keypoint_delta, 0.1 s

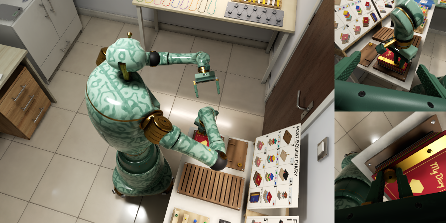R 191 1434 713, 0 100 -1, 80 0 -60, 23. L 211 1247 862, 14 40 -90, -98 19 -7, 110. Base. Camera 1521, -1 86 51, 100 2 0

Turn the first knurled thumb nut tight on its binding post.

R501499499524501494473501510 L500500500500500500500500500 B500500500
